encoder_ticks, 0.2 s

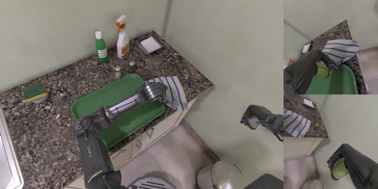R joints 100 67 -82 131 -109 84 -116, 425 -236 1083, 0 0 -100, 100 0 0, 0, tips 21 44 80, 17 47 124, 6 44 74, -10 40 66, -22 39 60. L joints 60 37 -55 106 48 -79 35, 536 123 974, 2 0 -100, -93 35 -2, 0, tips 16 -46 121, 20 -59 125, 4 -55 124, -13 -52 122, -28 -54 109. Torso joints 435. Camera 83 191 1694, 54 3 -84, 16 -98 7
3188,2809,1112,3536,803,3003,730,0,21,44,80,17,47,124,6,44,74,-10,40,66,-22,39,60,2730,2473,1423,3254,2590,1145,2443,0,16,-46,121,20,-59,125,4,-55,124,-13,-52,122,-28,-54,109,435

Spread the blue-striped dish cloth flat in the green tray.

3187,2808,1111,3536,802,3003,730,0,21,45,80,17,49,125,6,43,75,-10,40,67,-22,39,60,2708,2546,1434,3317,2641,1169,2413,0,18,-65,112,20,-44,119,5,-51,122,-13,-52,122,-28,-55,109,436
